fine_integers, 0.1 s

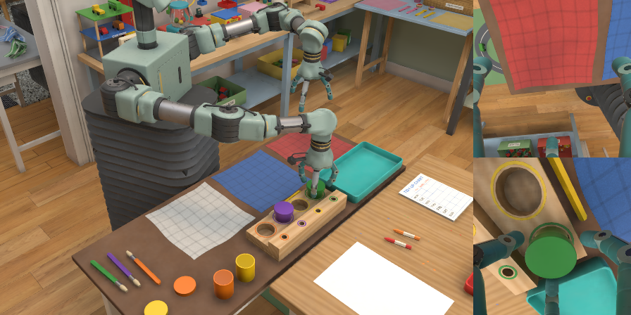R 643 -78 69, 0 0 -100, -14 99 0, 73, tips 0 -45 146, 39 23 147, -38 22 146. L 518 231 204, 0 0 -100, 0 -100 0, 142, tips 0 82 147, 71 -41 147, -71 -41 147. Base. Camera 869 -1228 1009, -32 74 -59, 92 39 -1
64311,-7778,6878,-2173,31335,-24,7330,0,-4475,14616,3892,2267,14676,-3828,2200,14611,51771,23105,20400,-31410,-9,3,14210,0,8201,14657,7109,-4105,14653,-7109,-4105,14653,0,0,0

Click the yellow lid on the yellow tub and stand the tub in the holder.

64271,-7782,7814,-2174,31332,-26,7359,0,-4496,14618,3886,2279,14688,-3853,2228,14614,51772,23114,20398,-31394,-8,6,14210,0,8202,14656,7109,-4104,14653,-7109,-4105,14653,12,8,0
